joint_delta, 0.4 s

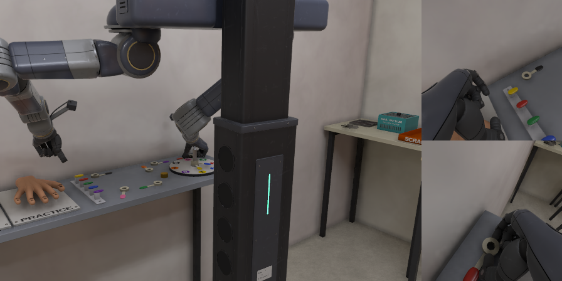R joints -55 50 96 69 -84 -37 83, 578 -223 720, 40 9 -91, 21 -98 0, 15, tips 17 25 106, 17 67 108, 6 44 74, -10 40 66, -21 39 59. L joints 87 85 -119 102 -91 21 -163, 441 323 836, 0 -34 -94, -100 0 0, 25, tips 16 -19 106, 16 -75 108, 6 -43 74, -10 -40 66, -21 -40 59. Torso joints 557. Base. Camera -789 551 1213, 81 -52 -26, -54 -84 1

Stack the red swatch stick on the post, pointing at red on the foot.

R498504501508504497491485t500508498i501490496m500500495r500500495l501501495 L500500500500500500500501t500501500i500500500m500500500r500500500l500500500 B500500500
